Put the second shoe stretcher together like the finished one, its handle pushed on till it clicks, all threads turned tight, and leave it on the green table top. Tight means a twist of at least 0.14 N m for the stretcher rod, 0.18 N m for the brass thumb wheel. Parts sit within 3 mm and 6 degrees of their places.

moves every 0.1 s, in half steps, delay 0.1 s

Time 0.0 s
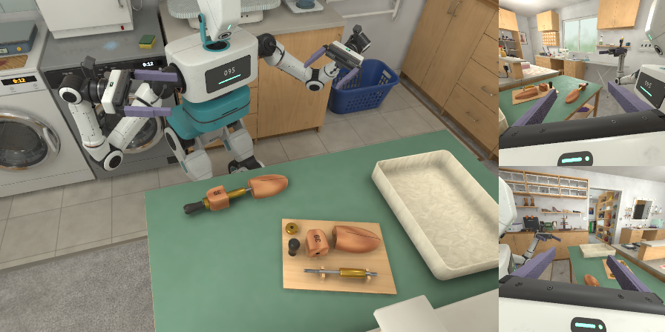C548 R450633443600507502501513401128e379702452 L565655503433507426426480564128e581712585

hold
R500496500 L500496500
R500488500e500488500 L500488500e500488500
R500476500e502476501 L500476500e499476502
R500466500e502466501 L500466500e499464502
R500456500e498456499 L500456500e501458498
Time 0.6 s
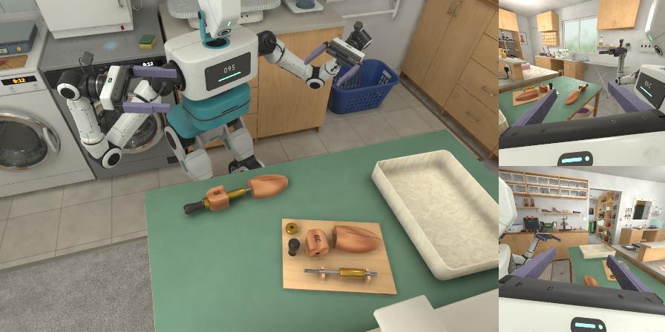C548 R450629443600507502501513401128e379699452 L565651503433507426426480564128e581709585

R500448500e494448498 L500448500e505452497
R500452500e496452499 L500452500e503454500
R500458500e500458500 L500458500e500458500
R500460500e501460498 L500460500e500460500
R500462500e501462498 L500462500e500462500
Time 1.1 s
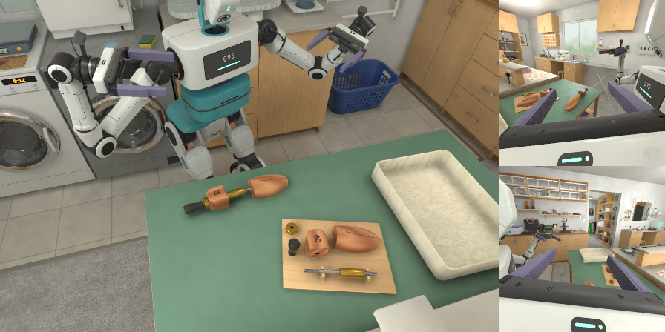C548 R450617443600507502501513401128e378686452 L565639503433507426426480564128e582697585

R500462500e500462500 L500462500e500462500
R500464500e502464501 L500464500e499462502
R500462500e502464501 L500462500e499462502
R500462500e500462500 L500460500e498462499
R500460500e500460500 L500458500e501460498
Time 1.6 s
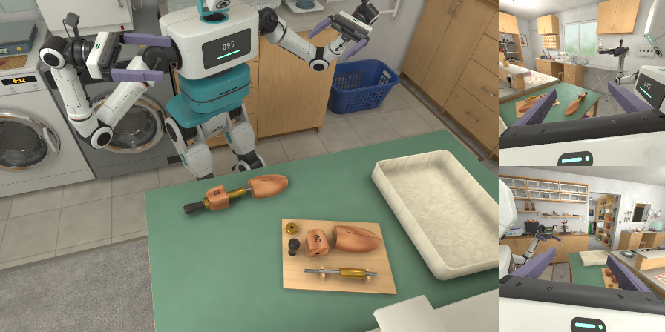C548 R450605443600507502501513401128e378675452 L565627503433507426426480564128e582686585

R500460500e500462500 L500462500e500462500
R500462500e500462500 L500464500e499462502
R500462500e502462501 L500462500e499462502
R500462500e502462501 L500462500e499460502
R500466500e504466501 L500466500e496464502
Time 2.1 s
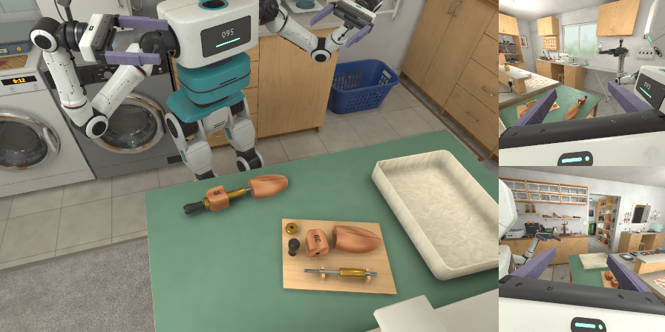C548 R450594443600507502501513401128e378664452 L565616503433507426426480564128e582675585

R500476500e506476502 L500476500e494472501
R500488500 L500488500e497486500
hold
hold
hold
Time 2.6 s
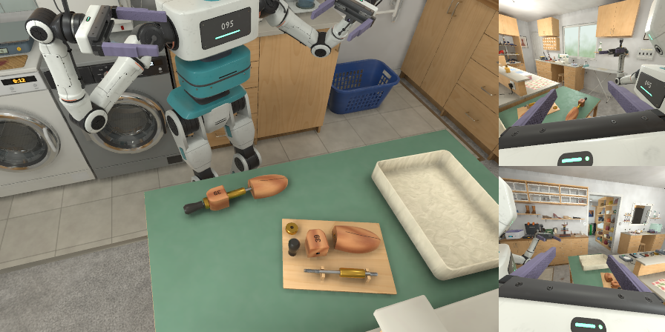C548 R450590443600507502501513401128e379659452 L565612503433507426426480564128e581669585

hold
hold
B504500495
B514500483
B528499468
R502502494 L501502493 B540498454
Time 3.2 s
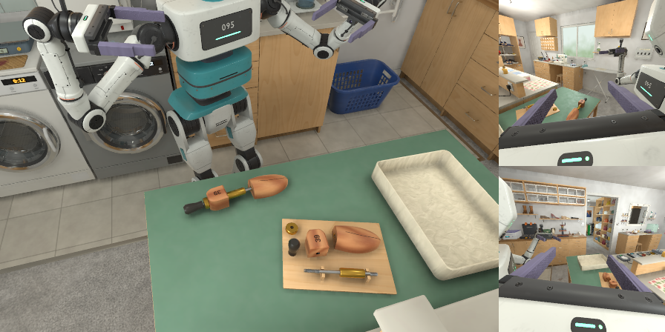C548 R448589441600507498497513401128e378659452 L566612497431507428428480567128e583669580

R499502494 B550498443
B556497435
L500500497 B558496432
B556496434
B552497440
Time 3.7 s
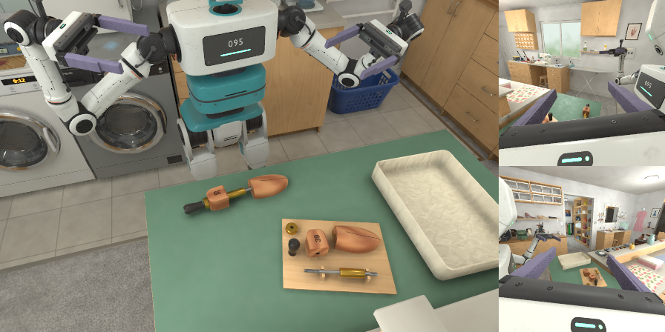C548 R437589421596507475474513404128e372659449 L564612447416507447446480582128e600669529

B544498449
B533499461
B520499475
R501498506 L501498506
R502498504 L502498507
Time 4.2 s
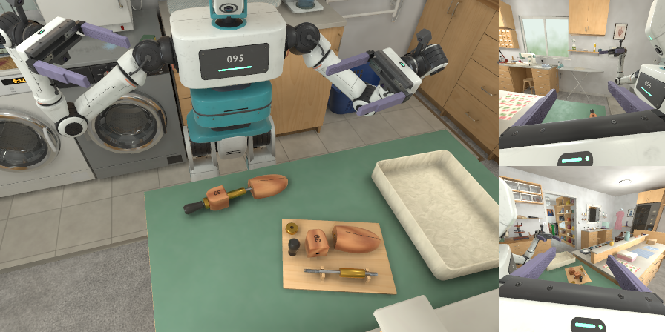C548 R427589410591507460460513409128e366659448 L556612416408507460460480589128e605669486

hold
hold
hold
hold
hold
hold
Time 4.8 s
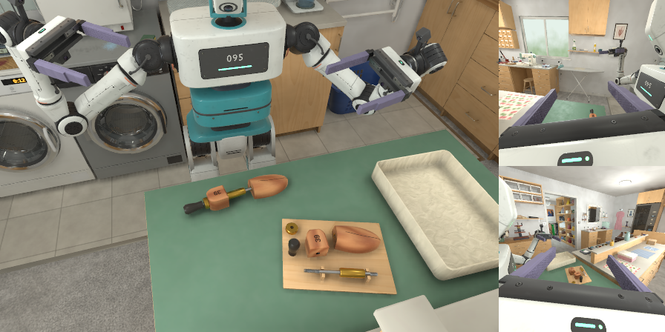C548 R428589411592507461460513409128e366659448 L557612418409507460459480589128e605669486

L501502498500500500468
L501514493499502494500
L503530484500504487500
L508556471499506476500
L511582458499508466500
L514596452500510459500
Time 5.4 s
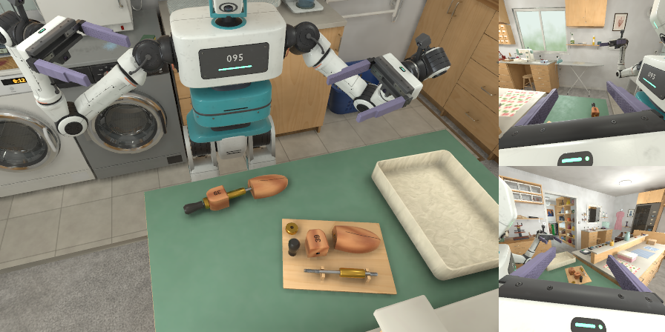C548 R428589411592507461460513409128e366659448 L558619414409516463460485590111e606667485

L516602449500512456500
L516602449501512457500e510464475
L516600449500514459500e513458477
L519600448500516459500e507460469
L520600450501516457500e499462460
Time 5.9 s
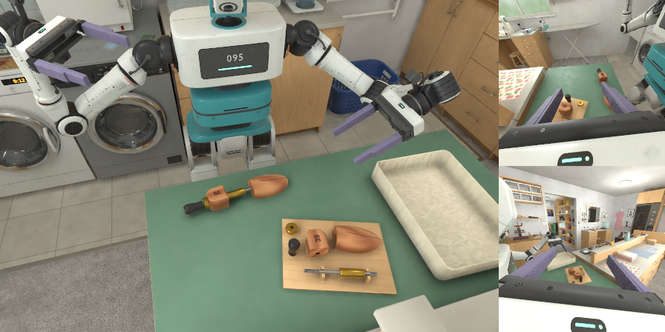C548 R428589411592507461460513409128e366659448 L561644402416548473468497595096e608658477

L520600450503518458500e490466456
L520600450502520460500
L520600450503520461500
L519596448503520461500
L519590448505520463500
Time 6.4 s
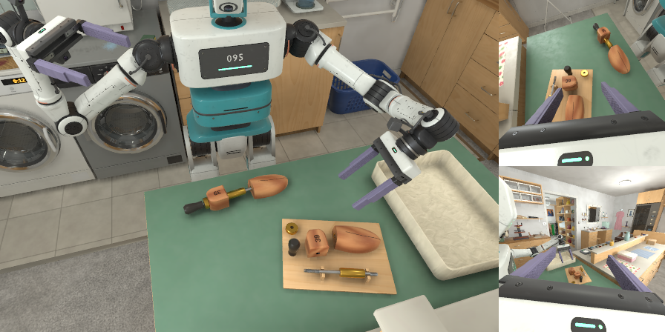C548 R428589411592507460460513409128e366659448 L568675386439579490489504599096e604650463

L518582455505518465500
L514562467503514474500
L508538478501508486500
L502518488501504493500
hold
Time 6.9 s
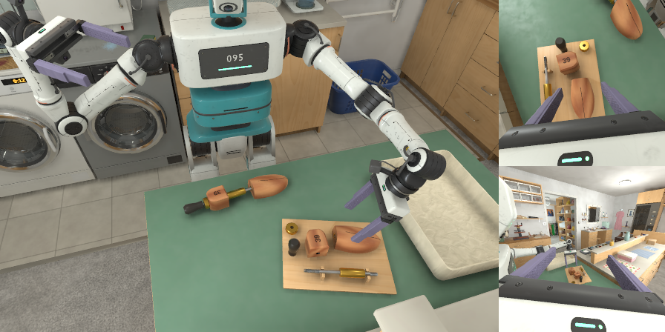C548 R428589411592507460460513409128e366659448 L573694376461592502505500600096e592644449

hold
hold
L496516499
L493536499
L488554498
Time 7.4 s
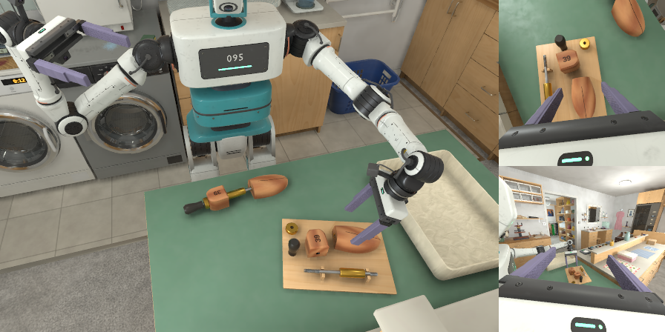C548 R428589411592507461460513409128e366659448 L572696376463593502506500600096e592645448

L486564499
L487560500
L493544499
L496528499497500500500
L496516499497500500460
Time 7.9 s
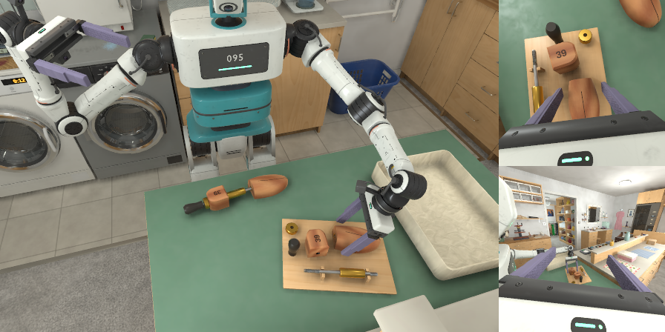C548 R428589411592507461460513409128e366659448 L569711376463593503506500600096e589651449

L498506499500500500460
L500500500500500500460
hold
L500500500500500500460
L500500500500500500490
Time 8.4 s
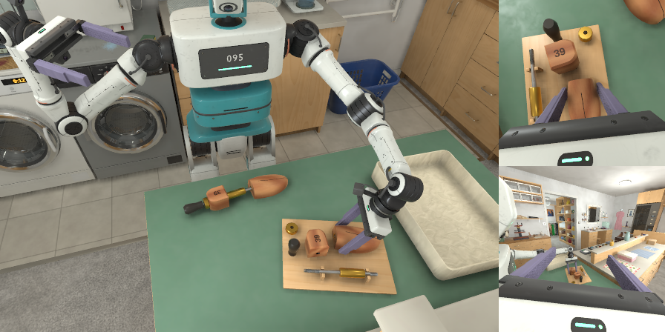C548 R428589411592507461460513409128e366659448 L569713376463593502506501600070e589652450

L500500500500500500490
L500500500500500500490
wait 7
L500492500
L500482500
L498466499
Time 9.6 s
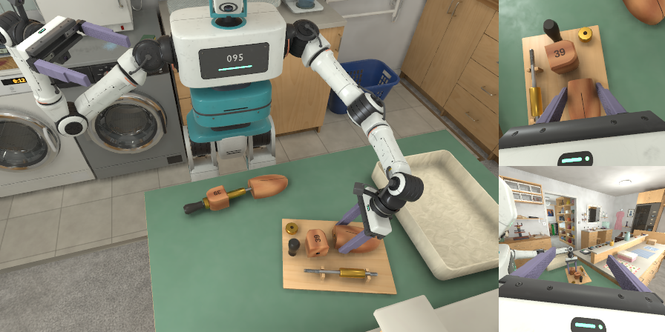C548 R428589411592507461460513409128e366659448 L569712376463593502506500600070e589652449

L498454499497500500500
L493448496489500504500
L484450495480500509500
L474456494467502512500e538532552
L465458492457502511500
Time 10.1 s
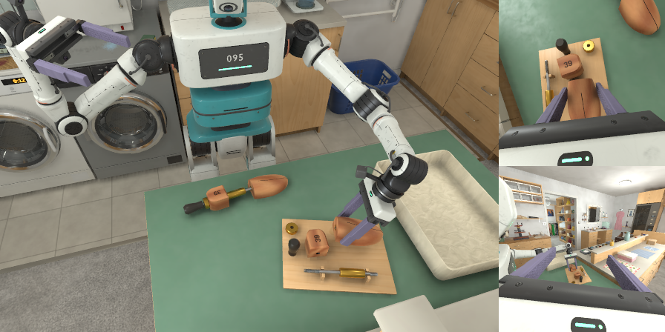C548 R428589411592507461460513409128e366659448 L566700375459591491506513599070e595651453

L462458490451502512500
L459454490447502511500
L461454491447500508500
L461454491447500508500
L461452491448500507500
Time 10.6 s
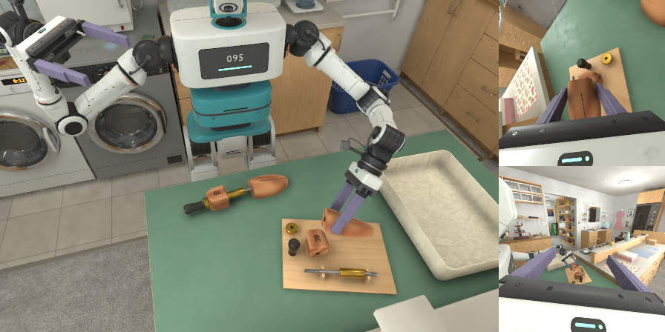C548 R428589411592507461460513409128e366659448 L555688372452572450504559581070e604662473

L462452492448498504500
L464452494446496503500e493538556
L464450494446494503500
L465450495448492501500
L465448495447490498500
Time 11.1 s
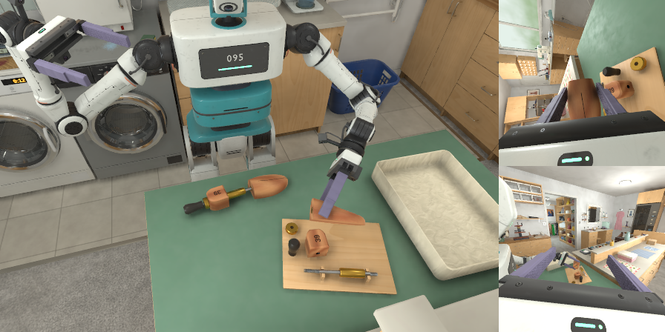C548 R428589411592507461460513409128e366659448 L545675370453537420500591542070e604672489

L467450496450488498500
L470454499454488499500
L480466499466490498500
L487478500478492498500
L493488499490496500500
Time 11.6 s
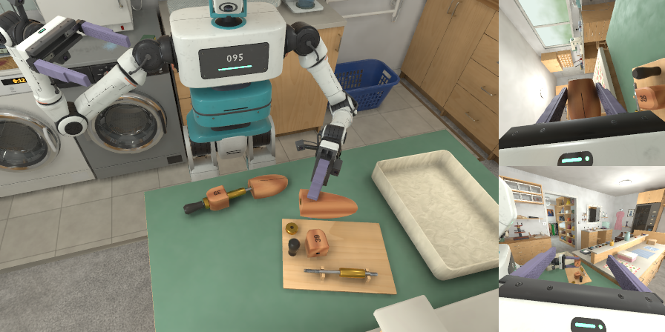C548 R428589411592507461460513409128e366659448 L538664369462504408500600504070e590687497

hold
hold
hold
hold
B500500504
B500500515
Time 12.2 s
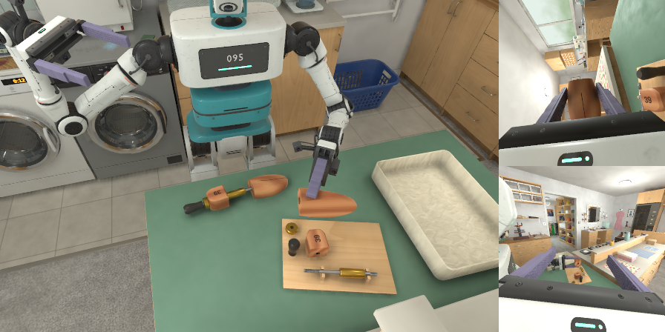C548 R428589411592507461460513409128e366659448 L537662369463500407500600500070e587689498

B500500531
R503500500 L503500503 B500500546
B500500557
R503500500 L502500501 B500500564
B500500567
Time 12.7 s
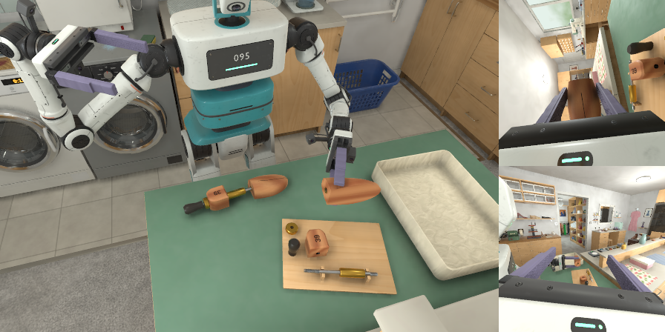C548 R444589403597507476475513404128e375659433 L559662380479500402500600500070e587689512

B500500565
B500500560
L500498500 B500500551
B500500538
R497500500 L498498499 B500500522
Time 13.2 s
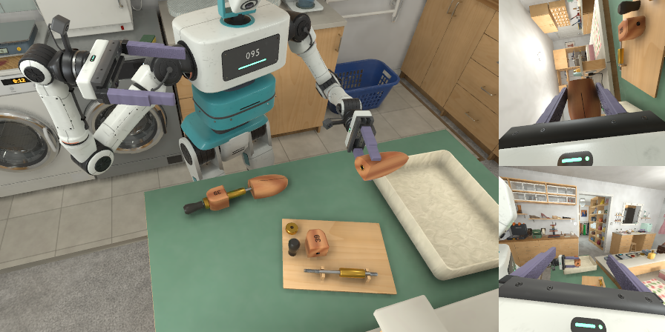C548 R469589397600507499498513401128e395659409 L586663400501500400500600500070e583688537

hold
R496500499 L497500497498500499500
hold
L500500500
hold
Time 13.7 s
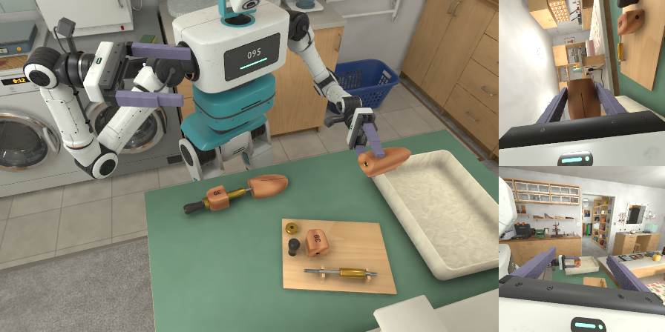C548 R471589396600507501500513401128e399659406 L588663402504499400500600499070e582689540

hold
R509510495499500502460
R522524489499500504460
R539544480499500507460 L500500500
R556564473498502512500
R563574467497502513500
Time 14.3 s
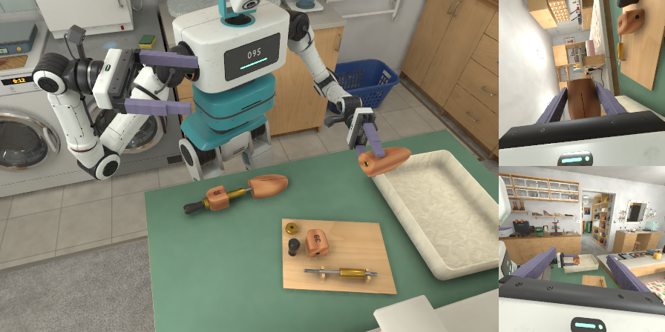C548 R474593395600509501499513401128e400661407 L588663402504499400500600499070e582689540

R567576465497502513460
R567578465499502514460
R567580465499502514468
R569580463497502513500
R569578463497502513500
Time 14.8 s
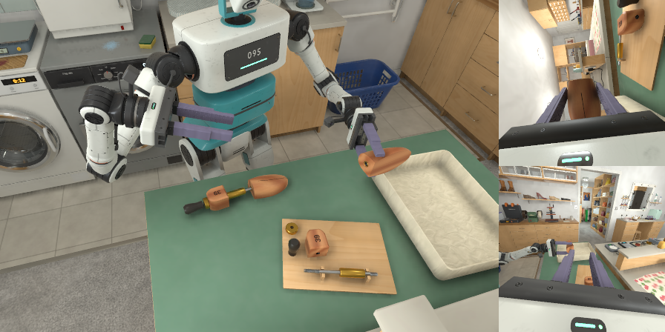C548 R494616385597523499497510401036e403667409 L588663402504499400500600499070e582689540

R567578465497502513500
R567576465497502513500e523506488
R569578463499502514500
R567578462500502513500
R567578462498502512500
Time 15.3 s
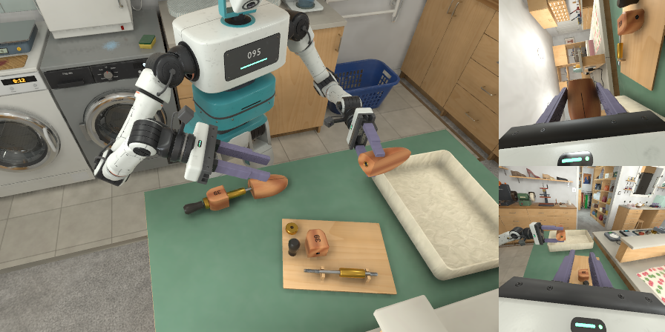C548 R512636376594534498495508400036e408668406 L588663403504499400500600499070e581689540

R567576462497502513500
R567576462497502513500
R567578462497502513500
R567578462497502513500e565512486
R567576462499502514500e570510487
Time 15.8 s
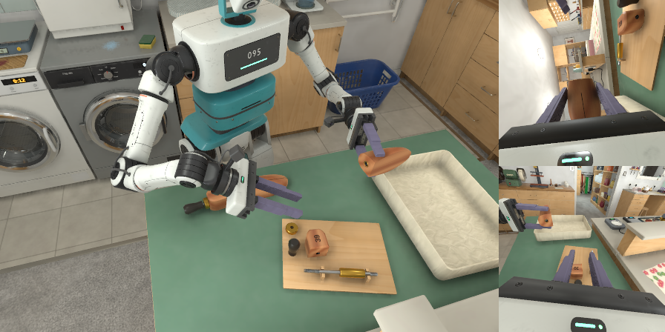C548 R533661365588547497494505400036e421670402 L588663402504499400500600499070e581689540

R569576463499502514500
R567576462497502513500
R567576462497502513500
R567576462497502513500
R564574462497502513500
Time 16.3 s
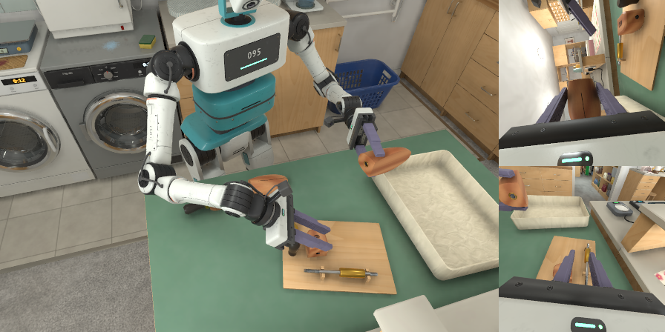C548 R550680356582557496494503400036e441671399 L588663402504499400500600499070e581689540

R559566466498502512500
R541548474498502509500
R524528483498504506500
R510512490
hold
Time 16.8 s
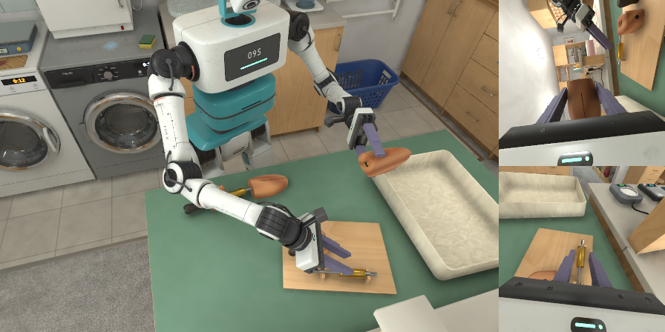C548 R566698348575566495493500400036e457668398 L588663402504499400500600499070e582689540

R500500497500500500500
hold
hold
R506510499
R513524500
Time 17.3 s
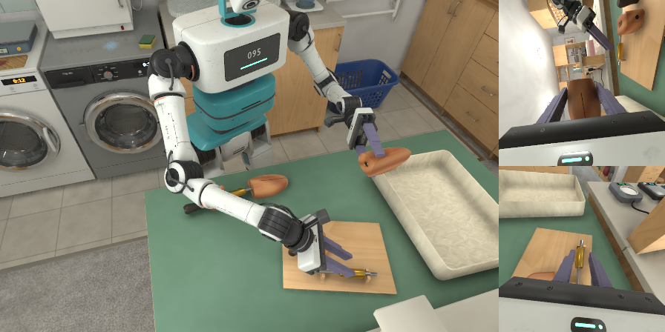C548 R566699348575566494493500400036e458668398 L588663402504499400500600499070e582689540

R520540501500498500500
R524548502
R520544501500498500500
R516534500
R510520500
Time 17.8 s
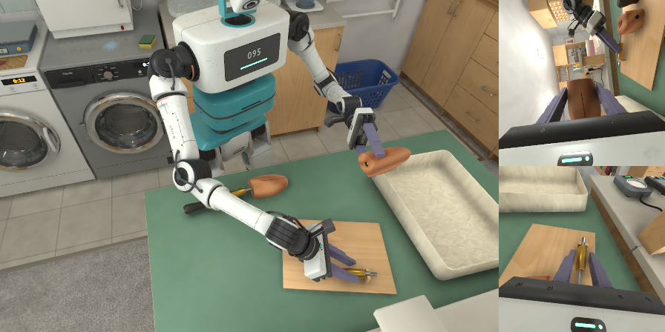C548 R571709348575566496494500400036e463668400 L588663402504499400500600499070e582689540

R506510499500500500465
hold
hold
R502500501
hold
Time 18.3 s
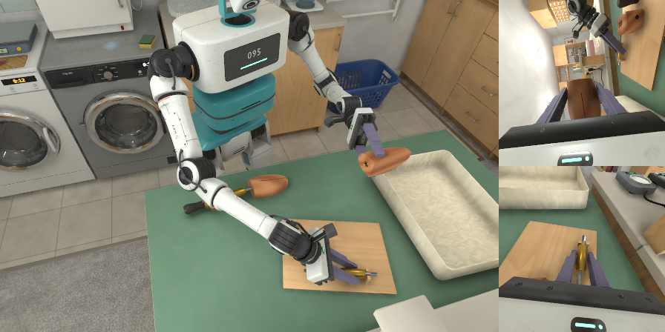C548 R573712348575566496495500400029e466668400 L588663402504499400500600499070e582689540

hold
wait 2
R500492500
R499482502
R500464503 L495498493500502500500
R499448504497498497500e493498496 L491498485500504500500
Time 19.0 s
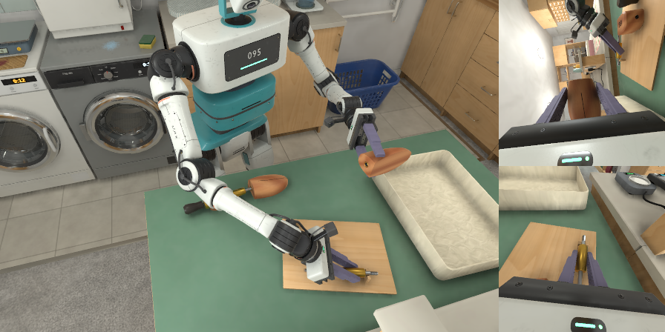C548 R573710348575566496494500400024e465668400 L588663402504499400500600499070e582689540

R491440511488496496500 L486500473500508500500
R481436526478490495500 L478500461500512500500
R472430547465484492500 L474498456500512500500
R464426563455482489500 L476498457500512497500
R459424572449480490500 L481500469500510497500
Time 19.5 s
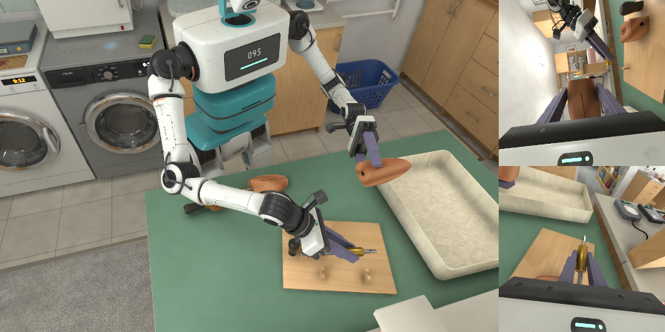C548 R568693356579560488502478402024e454671400 L582663392494499400500600499070e587686533

R459422575445478491500 L491500482500506500500
R459422575444480493500e430510513
R459422575445484494500 L498498499
R466428567448486497500
R476438561453488498500
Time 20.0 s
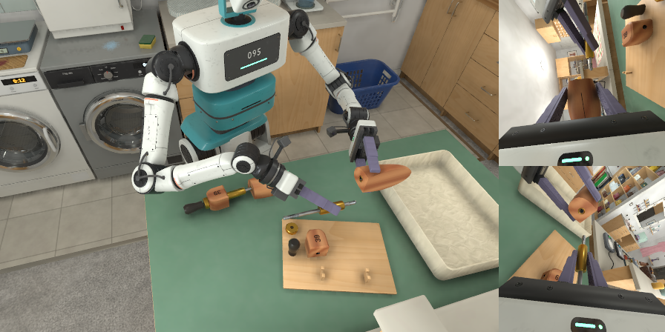C548 R557674374585546476513436424024e433675403 L581663389490499400500600499070e591682529

R499458543468492498500
R518478528483496499500
R526490516
R522494508
R512498504
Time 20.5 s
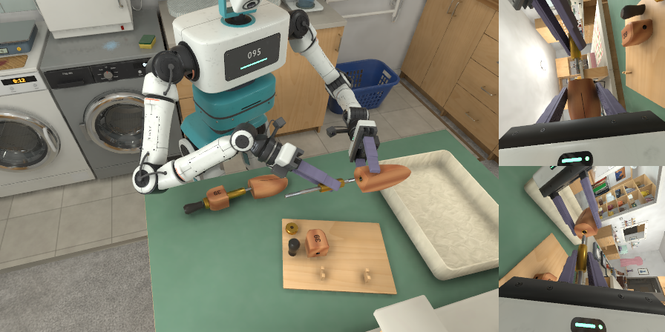C548 R558664385587538470516419444024e433676403 L581663389490499400500600499070e590683529

hold
hold
R501498498
R504500498
R507500501
R507500501
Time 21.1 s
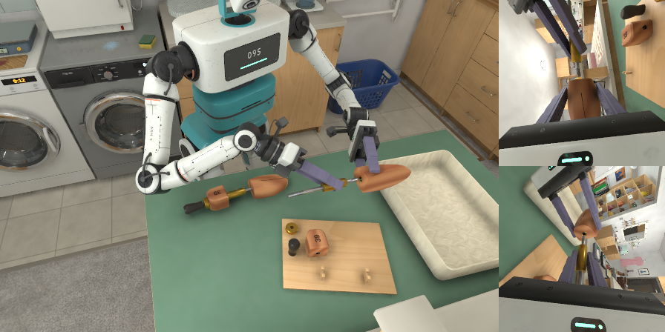C548 R559664385587538470516419444024e435676403 L581663389490499400500600499070e590683529

R507500501
R507498504
R509498505
R510500503
R510498503
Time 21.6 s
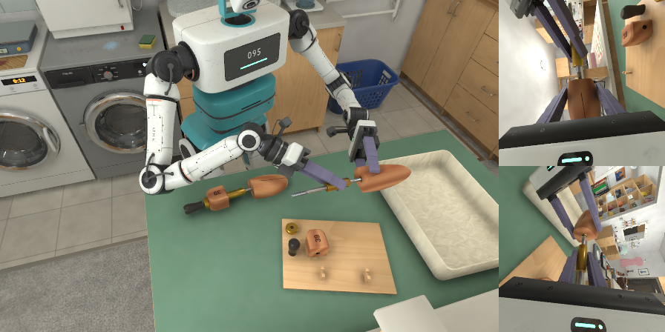C548 R562665386587538470516419444024e438677403 L581663389490499400500600499070e590683529

R507498504504500501500
R503500503521502506500
R500502503540500512500
R500502503550500515500 L497498500
R500500503551502513500
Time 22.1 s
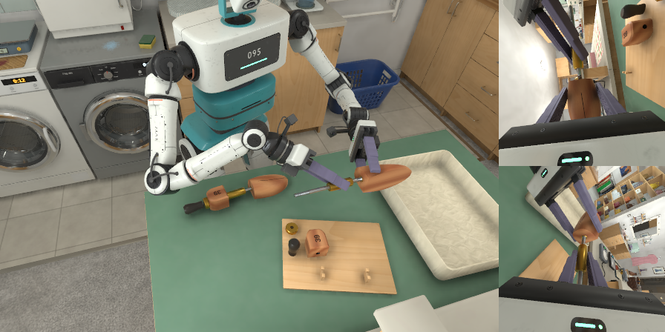C548 R563665386585547477520430432024e443674401 L581663389491499400500600499070e590683529

R501500506550502512500
R499500504547502512500
R500498503529502508500
hold
hold
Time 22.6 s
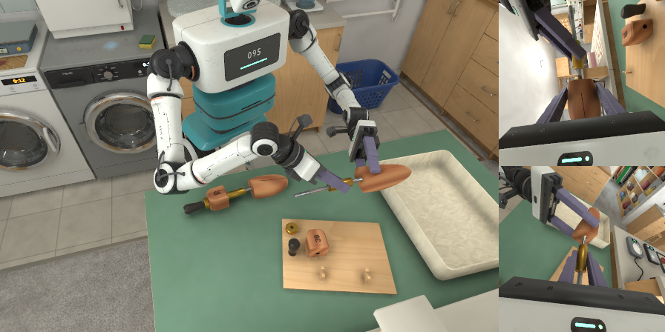C548 R563666387578562500527467410024e451668397 L581663389491499400500600499070e590683529

hold
R502500501500500497510
hold
hold
R500498500500500500500
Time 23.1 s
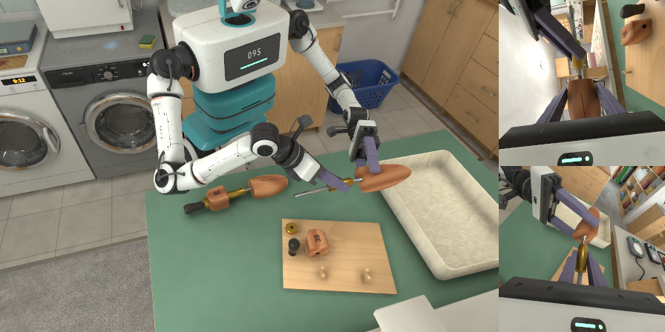C548 R563666387578562500527467409024e451668397 L581663389491500400501600500070e590683529

hold
R500502500
R500502500497500497500
R496500499487496484500
R493498496478490470500
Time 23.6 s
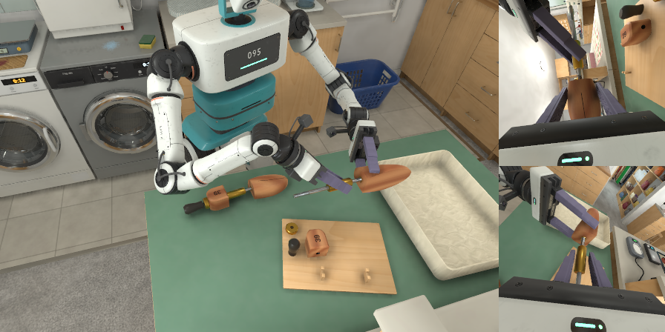C548 R563665387579561500526466410034e451669397 L581663389490500400501600500070e591682529

R489498494467484458500e430552541
R488496496460478454500e425548547
R488496498457476457500e429524533
R488494498458478463500e442506517
R490496497457478467500e463508517
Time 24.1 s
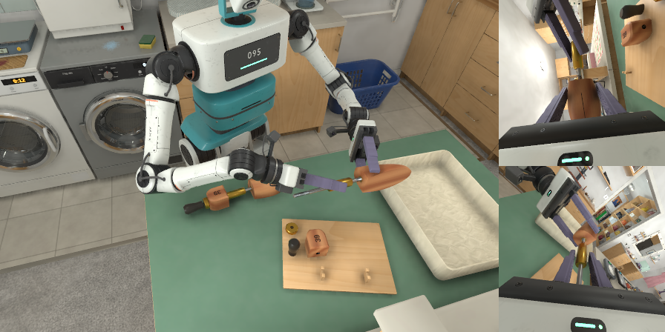C548 R561665386596529501521432430034e432679406 L581663389490500400501600500070e591682529

R491496498454476471500e489514520
R491496498453476472500e516528528
R492494501452474474500e542538534
R495496506448472475500e558530527
R498496509452474479466e548512508
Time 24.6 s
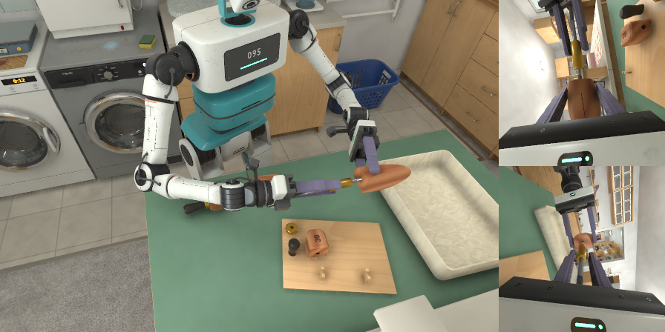C548 R558664385598504517509405469034e432685413 L581663389490500400501600500070e591683529

R499496507473486489500
hold
hold
hold
hold
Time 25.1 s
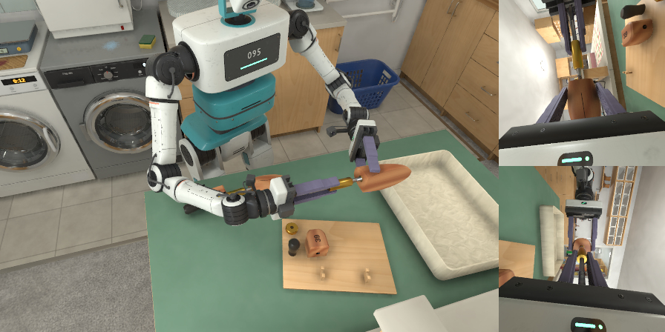C548 R558663387596499528502400491024e438686414 L581663389490499400501600499070e591683529

R500500500517500504500
R500500500561500516500
R500498500597500527500
R500498500608500532500
R500498500611500531500
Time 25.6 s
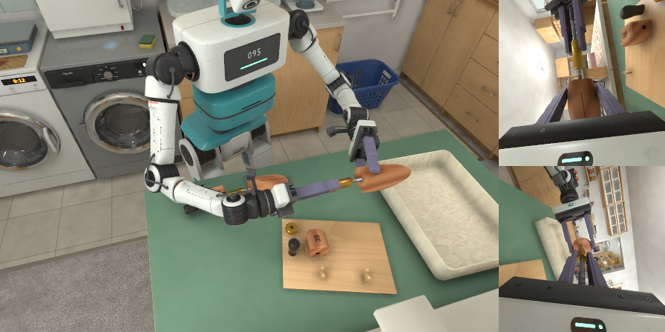C548 R558663387596499528511409461024e436685412 L581663389490500400500600500070e591682529

R500498500610500530500
R500498500610500530500
R500498500611500531500
R500498500611500531500
R500498500610500530500
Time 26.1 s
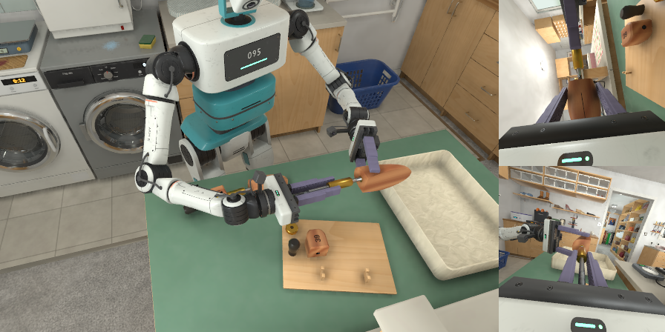C548 R558663387596500528528506404024e432680408 L581663389490500400500600500070e591682529

R500500500610500530500
R500498500610500530500
R500498500611500531500
R500498500611500531500
R499498502608500532500
